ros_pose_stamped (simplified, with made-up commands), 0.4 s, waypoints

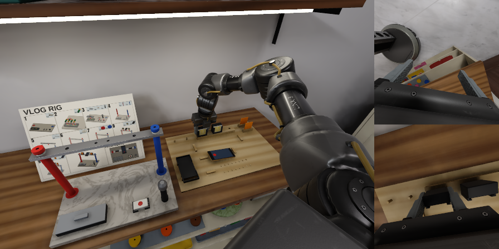R 596 -527 51, 21 -8 -98, -36 -93 0, 52. L 355 411 236, 0 0 -100, 89 46 0, 110. Base. Head -38 38. Camera 118 -54 619, 61 -49 -62, -62 -78 0
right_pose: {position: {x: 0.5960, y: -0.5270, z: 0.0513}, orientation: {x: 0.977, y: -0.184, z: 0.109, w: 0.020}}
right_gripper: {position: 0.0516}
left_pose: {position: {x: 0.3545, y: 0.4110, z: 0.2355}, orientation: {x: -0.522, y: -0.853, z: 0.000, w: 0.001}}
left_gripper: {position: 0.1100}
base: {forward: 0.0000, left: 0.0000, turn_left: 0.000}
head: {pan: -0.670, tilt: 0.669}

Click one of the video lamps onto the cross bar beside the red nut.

right_pose: {position: {x: 0.5964, y: -0.5267, z: 0.0601}, orientation: {x: 0.977, y: -0.184, z: 0.109, w: 0.020}}
right_gripper: {position: 0.0415}
left_pose: {position: {x: 0.3546, y: 0.4110, z: 0.2355}, orientation: {x: -0.522, y: -0.853, z: 0.000, w: 0.001}}
